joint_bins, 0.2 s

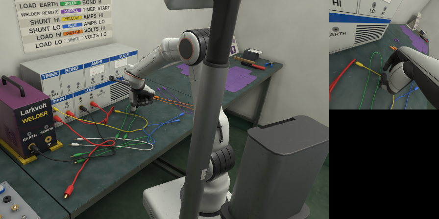R joints -9 15 112 -59 42 80, 661 14 36, 5 6 -100, 72 -69 0, 0, tips 24 51 154, 26 83 156, 9 61 105, -14 57 93, -30 55 84. Torso joints 410. Base. Camera -440 486 717, 75 -44 -49, -47 -88 8

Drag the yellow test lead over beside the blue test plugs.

128 129 128 127 127 129 5 128 128 128 128 128 128 128 128 128 128 128 128 128 128 128 128 128 128 128
